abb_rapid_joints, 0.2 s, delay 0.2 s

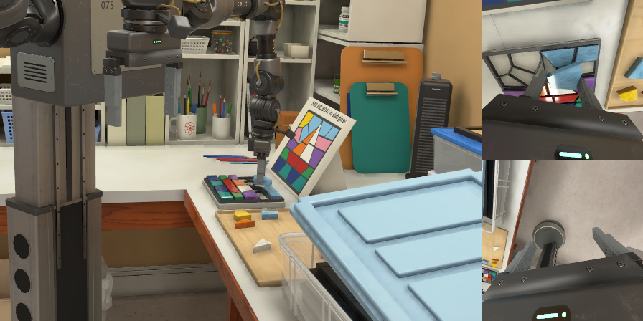R joints 133 39 -128 102 -76 30 146, 512 -348 468, 0 0 -100, 0 -100 0, 110. L joints 30 98 -114 102 -5 -5 -62, 67 642 79, 0 -1 -100, 51 -86 1, 60. Torso joints 880. Base. Camera 1233 -1107 673, -56 79 -25, 81 59 5
T_ROB_R: MoveAbsJ [133.4,39.2,-128.0,102.2,-75.6,29.9,145.6], vmax, fine, tool0;
T_ROB_R: g_MoveTo 110.0;
T_ROB_L: MoveAbsJ [29.6,98.3,-114.5,102.5,-5.4,-4.8,-62.2], vmax, fine, tool0;
T_ROB_L: g_MoveTo 59.5;
Set_torso [879.8];
Set_base [0.0,0.0,0.0];

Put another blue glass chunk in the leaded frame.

T_ROB_R: MoveAbsJ [133.4,39.3,-128.1,102.1,-75.6,29.9,145.5], vmax, fine, tool0;
T_ROB_L: MoveAbsJ [24.1,95.2,-120.7,86.2,6.7,8.7,-76.9], vmax, fine, tool0;
T_ROB_L: g_MoveTo 49.7;
Set_base [-0.1,0.1,0.0];
